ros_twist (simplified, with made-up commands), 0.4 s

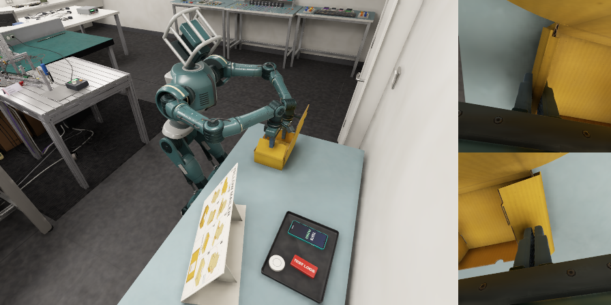R 529 -94 136, 0 0 -100, 0 -100 0, 3. L 536 128 41, 1 0 -100, -1 -100 0, 9. Base. Camera 781 -1046 926, -35 67 -66, 89 45 -1

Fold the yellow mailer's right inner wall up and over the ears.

right_twist: {linear: {x: 0.002, y: 0.008, z: -0.031}, angular: {x: -0.01, y: 0.00, z: 0.00}}
right_gripper: {position: 0.043}
left_twist: {linear: {x: 0.000, y: 0.000, z: 0.000}, angular: {x: 0.00, y: 0.00, z: 0.00}}
left_gripper: {position: 0.000}
cmd_vel: {linear: {x: 0.000, y: 0.000}, angular: {z: 0.000}}
